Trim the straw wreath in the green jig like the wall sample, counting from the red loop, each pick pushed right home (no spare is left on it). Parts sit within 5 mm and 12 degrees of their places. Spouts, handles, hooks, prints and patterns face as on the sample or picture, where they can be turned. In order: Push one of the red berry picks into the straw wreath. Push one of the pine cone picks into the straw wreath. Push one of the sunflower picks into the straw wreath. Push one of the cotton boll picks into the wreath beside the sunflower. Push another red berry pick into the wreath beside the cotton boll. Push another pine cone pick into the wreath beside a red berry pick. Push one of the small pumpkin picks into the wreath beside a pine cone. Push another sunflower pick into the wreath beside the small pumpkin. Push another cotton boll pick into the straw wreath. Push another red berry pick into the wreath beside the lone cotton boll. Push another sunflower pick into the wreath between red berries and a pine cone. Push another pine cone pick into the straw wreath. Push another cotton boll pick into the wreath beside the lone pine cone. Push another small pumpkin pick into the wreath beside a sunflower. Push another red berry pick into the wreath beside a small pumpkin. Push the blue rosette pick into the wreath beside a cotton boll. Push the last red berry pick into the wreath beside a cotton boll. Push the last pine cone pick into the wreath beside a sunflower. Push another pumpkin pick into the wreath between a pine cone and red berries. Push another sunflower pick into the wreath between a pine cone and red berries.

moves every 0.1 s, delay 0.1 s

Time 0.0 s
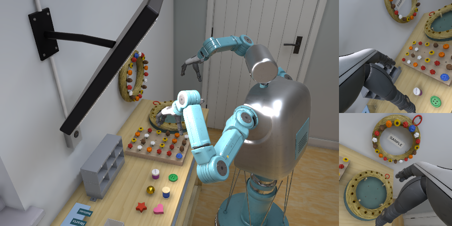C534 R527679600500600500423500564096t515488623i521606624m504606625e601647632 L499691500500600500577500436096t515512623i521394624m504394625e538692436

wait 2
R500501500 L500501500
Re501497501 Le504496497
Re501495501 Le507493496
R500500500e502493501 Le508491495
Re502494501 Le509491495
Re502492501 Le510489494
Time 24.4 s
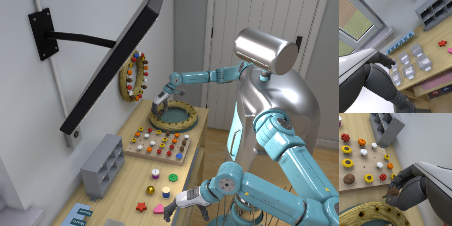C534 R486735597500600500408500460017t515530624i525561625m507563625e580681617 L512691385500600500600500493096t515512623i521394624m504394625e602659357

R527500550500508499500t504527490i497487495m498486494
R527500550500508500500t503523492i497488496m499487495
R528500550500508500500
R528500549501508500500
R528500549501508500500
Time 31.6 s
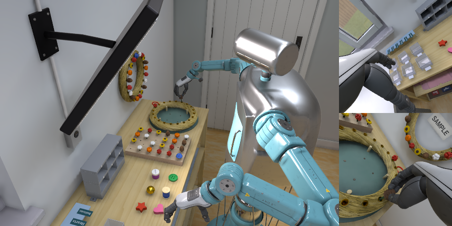C534 R517741655497600501401498487008t512538623i525559625m508563626e596672622 L512691385500600500600500493096t515512623i521394624m504394625e602659357

R511520498
R511524498
R510527499
R508530499
R508533499
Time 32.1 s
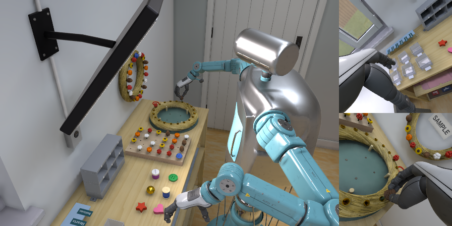C534 R518742655497600501401497487008t511538622i525558625m509564626e596673621 L512691384500600500600500493096t515512623i521394624m504394625e602659357

R499502503499500500500
R498504504
R497505503500500500500
Rt507522491i497489496m497485493
R503508498t507517494i497492497m497487495
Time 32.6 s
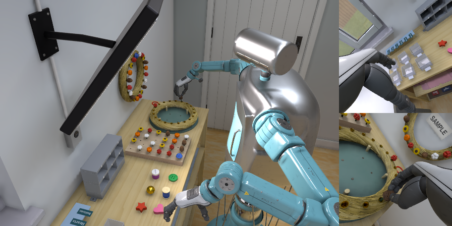C534 R516741656496600501401496487004t511540621i524556624m508561626e596673621 L512691385500600500600500493096t515512623i521394624m504394625e602659357

Rt506512496i498494497m498489495
R505509499499500496500t506507498i499497498m499492496
R507510499498500494500t506502500i500499500m500495498
R510514498t505500501i500499500m500496499
R511518498
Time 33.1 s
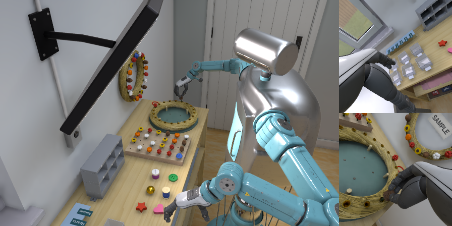C534 R517741656499600500401499487007t512538622i524558625m506562626e595672621 L512691385500600500600500493096t515512623i521394624m504394625e602659357

R512522497m500495498
R511525498
R508524499
R507521499
hold
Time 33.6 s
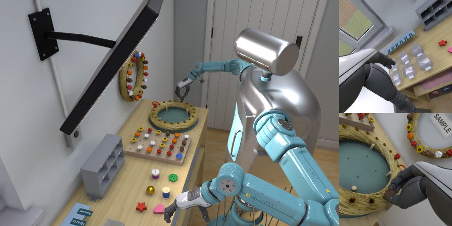C534 R519743655498600500401498487010t512536623i524558625m507563626e596673621 L512691384500600500600500493096t515512623i521394624m504394625e602659357

hold
R504519500
R501515501
R501514501t503509498m499492498
Rt503511497i498496499
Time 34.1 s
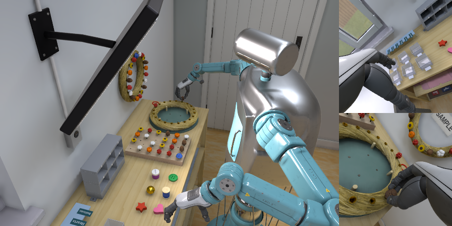C534 R519745655499600500401499487015t513531625i525559625m507563625e595675620 L512691385500600500600500493096t515512623i521394624m504394625e602659357

hold
Rt503514496i498495498m500492497
hold
R503510500t504516496i499494498m500491497
R503506499
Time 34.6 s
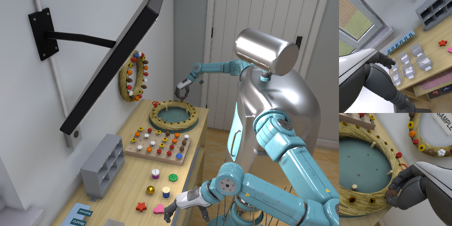C534 R519745655500600500401500487015t513531624i524559625m506563625e595675620 L512691385500600500600500493096t515512623i521394624m504394625e602659357

R503502498t504518495i499493498m500490497
R503497499i498492498m500489496
R503494499t503519494i498491497m500488495
R501492500
Rt502520493i498490496m499487494
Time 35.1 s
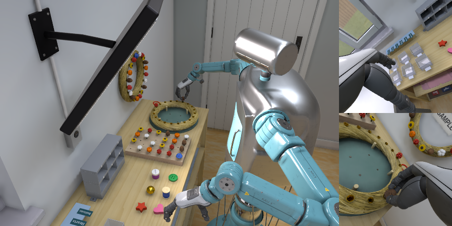C534 R520744655501600500401501487014t514532625i524560625m507563626e597672621 L512691385500600500600500493096t515512623i521394624m504394625e602659357

Rt503521492i498489496
R501502501t503522492
R501506501t503523492m499486494
R501509501t503524491i497488496m499485493
R500511501
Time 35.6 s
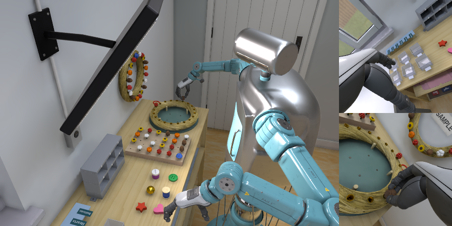C534 R520745655501600499401501487014t514532624i525559625m506563626e596674621 L512691385500600500600500493096t515512623i521394624m504394625e602659357

R501513501t504526490i497488495
R502517501t504527489i497487495m499485493
R503518501t505529488
R503518500
Rt505530488i497486495m500484493
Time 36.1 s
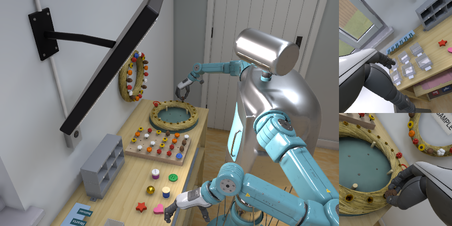C534 R519746656499600500401499487013t513532624i524559625m505562626e595676620 L512691384500600500600500493096t515512623i521394624m504394625e602659357

Rt505531487m500484492
hold
Rt506533486i496485494m500483492
R505520499
R505524499t506534484i496484493m500482491
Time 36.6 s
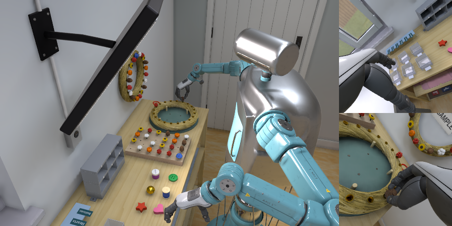C534 R519746656499600500401499487013t513532624i524559625m506562626e595676620 L512691384500600500600500493096t515512623i521394624m504394625e602659357

R505524498
hold
hold
hold
R506521498
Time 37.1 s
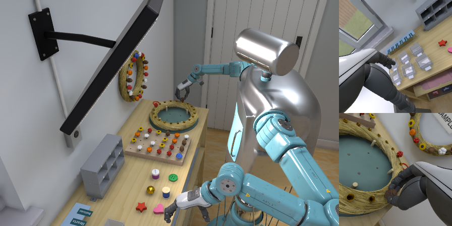C534 R519747656499600500401499487013t512533624i524559625m508563626e594677620 L512691384500600500600500493096t515512623i521394624m504394625e602659357

R507522498
R507523498
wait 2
R505516498t503518494i498492497m498490496
R503510498t501500500i500499500m500499500e499498501
R502509499t500499500i500501500m500501500
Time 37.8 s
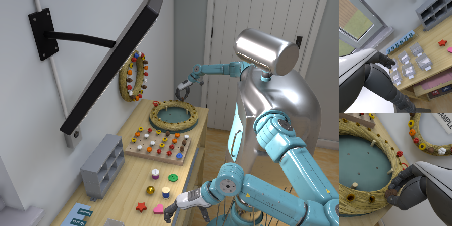C534 R519747656499600500401499487014t511533623i524560625m507564626e594676620 L512691385500600500600500493096t515512623i521394624m504394625e602659357

R502508499t501499500i500502500m501502500
R503506499t500499500i500502500m501503500
R502502499t501498500i500502500m501502500
R501490500t502492500i500508500m500507499
R500479497t504491500i500510500m499507499
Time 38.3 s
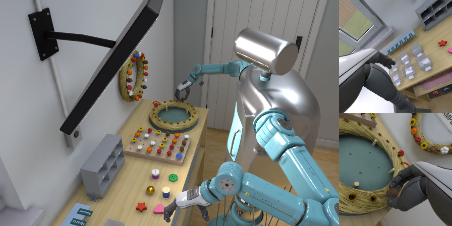C534 R519748656501600500401501487022t511529624i525564625m508568626e595675620 L512691385500600500600500493096t515512623i521394624m504394625e602659357

R494478479500499500500t503494500i499508500m498504499
R489485459500498500500t502499501i499502501m499500500
R485493447500496500500i499499500m499498500
R484498444499495500500e498481505
R484500444499494500500
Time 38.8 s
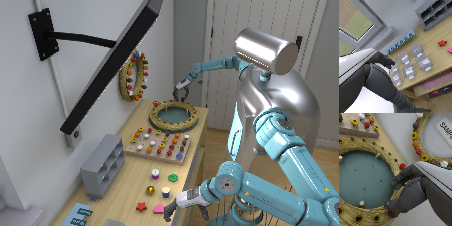C534 R515740639501600500401501483034t515522625i524571625m507572625e599663624 L512691385500600500600500493096t515512623i521394624m504394625e602659357

R485501444499494500500
R485500444499494500500
R485500444499494500500
R484500444499494500500
R484500444500494501500
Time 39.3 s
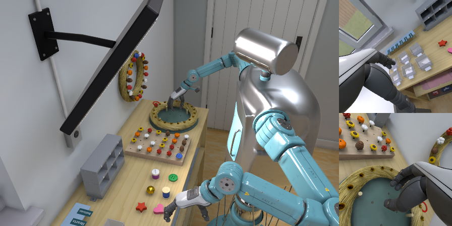C534 R507740610502600500404501472033t515523625i524571625m506571625e594666623 L512691385500600500600500493096t515512623i521394624m504394625e602659357

R484500445500494501500
R484500445500494500500
R484500444500494500500
R484500444500494500500
R484500445499494500500
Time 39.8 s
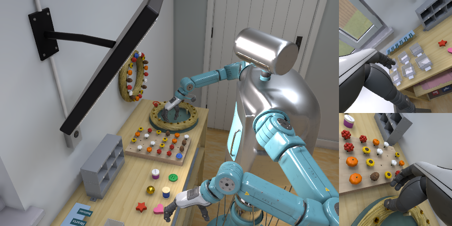C534 R498740580501600500407501462033t515523625i524571625m506571625e585685615 L512691385500600500600500493096t515512623i521394624m504394625e602659357

R484500445499494500500
R485501445500494500500
R485503446500494500500
R487512452
R489523462499497501500
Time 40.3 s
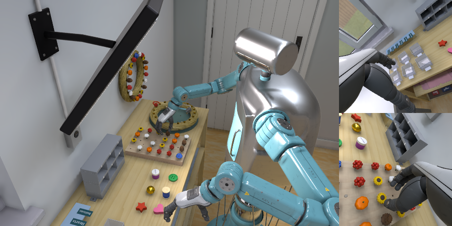C534 R490741552501600500412501452033t515523625i524571625m506571625e570699600 L512691385500600500600500493096t515512623i521394624m504394625e602659357

R494530478
R498530492
R501524499
R501515501
R501507501
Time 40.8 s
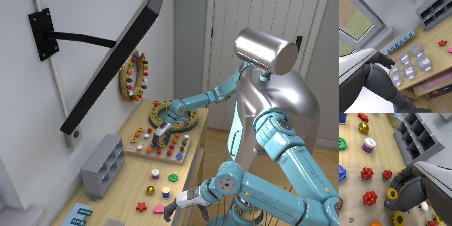C534 R488754543501600499413500451033t515523625i524571625m506571625e569704594 L512691385500600500600500493096t515512623i521394624m504394625e602659357

hold
R500500500
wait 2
R498496501t500506499i500496500m500495500
R497493501
R498495501t500505500i500496500m500495500
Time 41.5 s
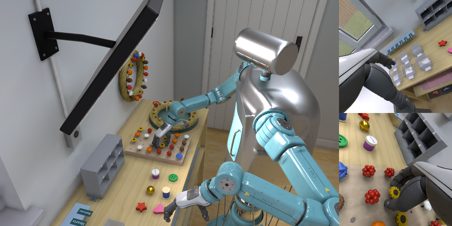C534 R487754544501600499413500451028t515525624i524569625m506569625e569704594 L512691385500600500600500493096t515512623i521394624m504394625e602659357

Rt500503500i500496500m500495500
Rt500498500i500496500m500500499
Rm500501500
Rt501508499i500499500m500496499
R500500500501500500500t502522494i499494498m500490497
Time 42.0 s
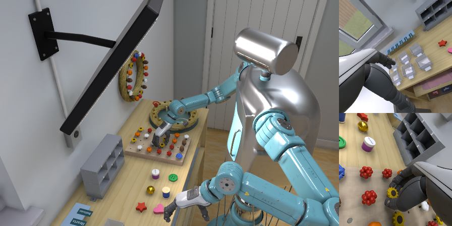C534 R487753544501600499413500451026t515525624i524564625m506567625e569704594 L512691385500600500600500493096t515512623i521394624m504394625e602659357

Rt502522493i499491497m499489496
R500497500t502522492i498489496m499488495
R500487500t502522492i498488496m499487495
R500475501500501500500
R502463506500504500500
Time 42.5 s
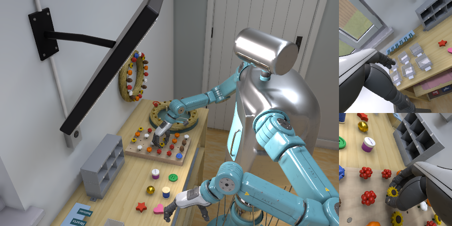C534 R487750544501600500413501451020t516529624i524564625m506565625e568702595 L512691385500600500600500493096t515512623i521394624m504394625e602659357

R505456513500507500500
R513464527500510500500t501524492i498488496
R519477541500513500500t502527490i498486495m500486494
R523490549500514499500t502530488i498485495m500484493
R523497551500514499500t503532487i498484495m500483493
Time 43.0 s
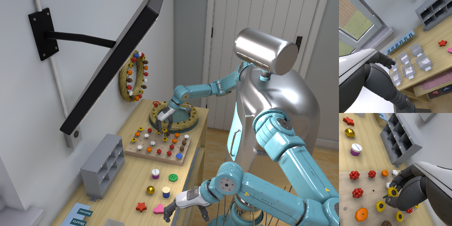C534 R493733557500600500406500466020t515529624i524564625m506565625e577694607 L512691385500600500600500493096t515512623i521394624m504394625e602659357

R523500551500514500500
R523501551500515500500
R522501549500514500500
R520503545500512499500e529470516
R516506536500508499500
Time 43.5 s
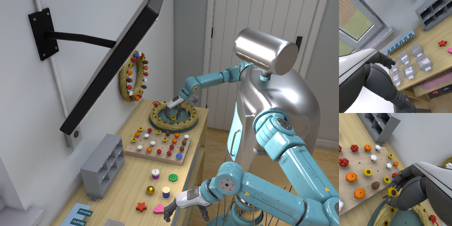C534 R505733584500600499400500491020t515529624i525563625m507565625e596678619 L512691385500600500600500493096t515512623i521394624m504394625e602659357

R513510527501504500500
R508511517501502500500
R504510508
hold
hold
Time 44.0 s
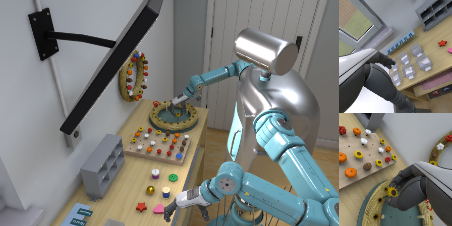C534 R510738594501600500400501497020t515529624i525563625m507565625e600675620 L512691385500600500600500493096t515512623i521394624m504394625e602659357

R500500500
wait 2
R500504501
R501508501
R501511500
R500513500500500501500
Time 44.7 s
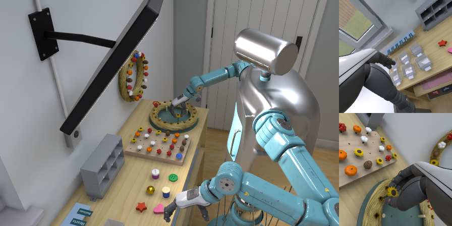C534 R510740594501600500400501497020t515529624i525563625m507565625e601676619 L512691385500600500600500493096t515512623i521394624m504394625e602659357

R501515500
R503516500
R504517500
R504522501t504533486i497486495m499484493
R504521502
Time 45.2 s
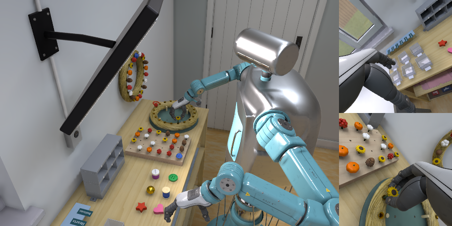C534 R510744594498600500400498497020t515529624i525563625m507564625e602680618 L512691385500600500600500493096t515512623i521394624m504394625e602659357

hold
hold
hold
R504519501
R505524500
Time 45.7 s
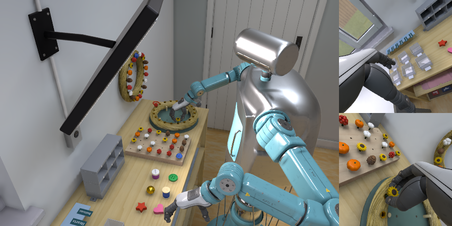C534 R510747594498600500400498497020t515530624i524564625m507565625e602681617 L512691385500600500600500493096t515512623i521394624m504394625e602659357

R506526501
R506524501
R506520501
hold
hold
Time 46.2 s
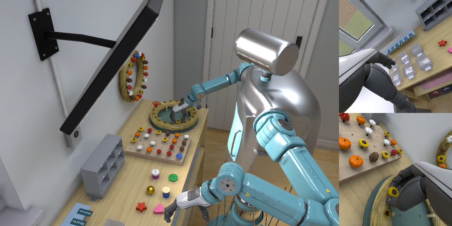C534 R510750594498600500400498497020t515530624i524564625m507565625e602683616 L512691385500600500600500493096t515512623i521394624m504394625e602659357

hold
R503510501t503525491i498489496m499487495
R501503500t501509498i499496499m500495499
R499501500t500499500i500501500m500501500
R500501500t500499500i500501500
R501500500t500499499i500502500m500502500
R500498500t500499500i500502500m500502500
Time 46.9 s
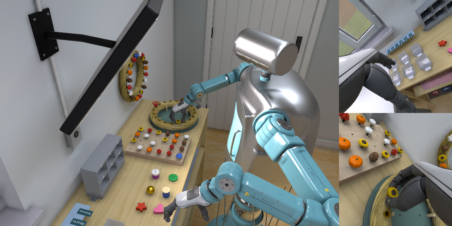C534 R510750594500600500400500497025t515527624i524566625m507567625e602683616 L512691385500600500600500493096t515512623i521394624m504394625e602659357

R500489498t500496500i500505500m500504500
R501480495500499500500m500505500
R506481483500495500500m500502500
R510488470500490500500
R513495464500486499500i499500500
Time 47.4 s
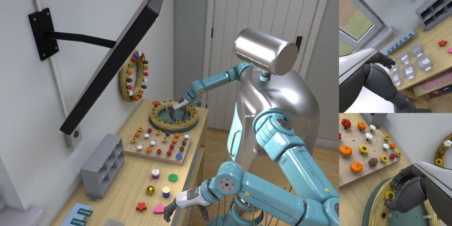C534 R512743589500600500400500493033t515524624i524571625m507572625e602679618 L512691385500600500600500493096t515512623i521394624m504394625e602659357

R513498464500483499500
R512500464499482500500
R512502464499482500500
R511506465500483500500
R511512467500486500500
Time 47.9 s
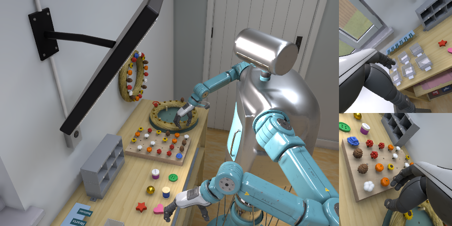C534 R518743570500600500407500463033t515523624i523571625m507571625e600680618 L512691385500600500600500493096t515512623i521394624m504394625e602659357

R508519477
R504523488
R501519496
R500513500
R500506501500499500500
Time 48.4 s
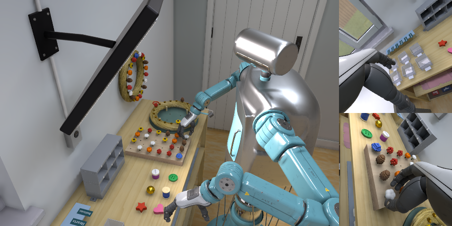C534 R521752562500600500411500454033t515523624i523571625m507571625e600688613 L512691385500600500600500493096t515512623i521394624m504394625e602659357

hold
hold
Rt500501500i500498500m500498500
R500499500t500503500i500496500m500495500
hold
R500500500t500503500i500496500m500495500
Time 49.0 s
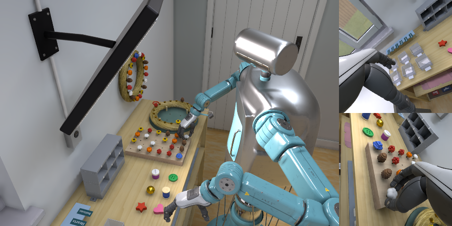C534 R521753562500600500411500454027t515525624i523568625m507567625e600688614 L512691385500600500600500493096t515512623i521394624m504394625e602659357

Rt500503500i500496500m500495500
Ri500496500m500495500
Rt500498500i500496500m500501500
Ri500496500m500501500
Rt501506499i500498500m500496499
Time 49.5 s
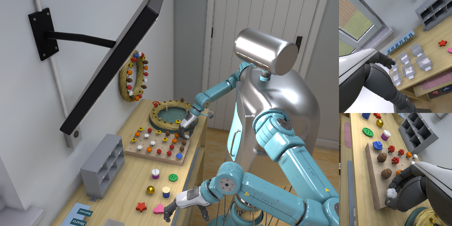C534 R521753562500600500411500454024t515525624i524563625m507565625e600688614 L512691385500600500600500493096t515512623i521394624m504394625e602659357

Rt502519495i499493497m499490496
Rt502520495i499492497m499490496
R500497500t502521493i498490496m499489495
R500487500t502522493i498489496
R499475501500501500500t502522493m500488495
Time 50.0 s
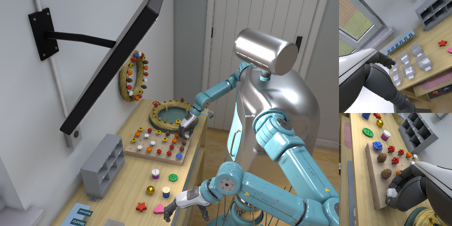C534 R521751562500600500411500454019t515528624i523562625m506562625e600686614 L512691385500600500600500493096t515512623i521394624m504394625e602659357

R494464507500505500500
R487459515500509500500
R476469526500513500500
R467483536500516500500
R463494542500518500500
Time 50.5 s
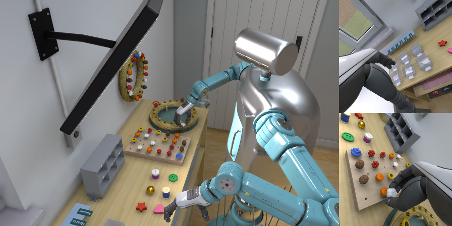C534 R512735572500600500405500470019t515528624i524562625m506562625e596679618 L512691385500600500600500493096t515512623i521394624m504394625e602659357

R462498543500518500500
R463500541500517500500t501524491i498488496
R466501538500516500500t502528490i498487496m499486495
R472504532501511500500t502531488i498485495m499485493
R478506526501506501500t503531487i498484494m499483492
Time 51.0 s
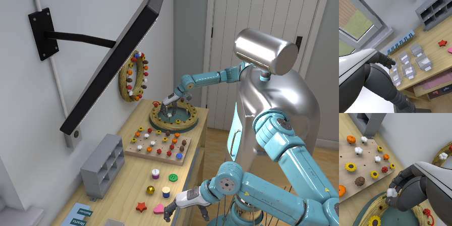C534 R494735592501600499400501498018t515529624i524562625m506562625e587685615 L512691385500600500600500493096t515512623i521394624m504394625e602659357

R486507516501503501500
R493506508t503529489i497486495m499485493
R497504503t502521493i497489496m500488495
Rm500488495
Rt502522493
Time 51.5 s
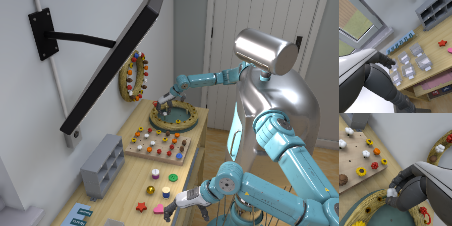C534 R490737597500600500400500501019t515528624i524562625m507562625e584687614 L512691385500600500600500493096t515512623i521394624m504394625e602659357

hold
hold
R500503500
R500507499
R501510499
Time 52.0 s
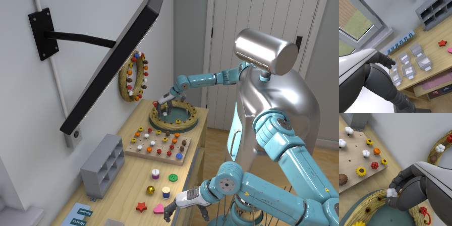C534 R490739597500600500400500501019t515528624i524562625m507562625e585687614 L512691385500600500600500493096t515512623i521394624m504394625e602659357

R501512500
R502516499
R503519499
R504520500t502525491
R504524500t503528489i498488495m499487494
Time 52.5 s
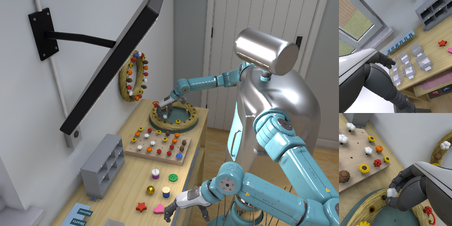C534 R490744597499600500400499501018t515528624i524561625m507561624e585690612 L512691385500600500600500493096t515512623i521394624m504394625e602659357

R504520500t504531487i498486495m499486494
Rt502512495i499492497m499495498
Rt500503500i499492498m500499501
hold
Rt500505499i498490497m500498500
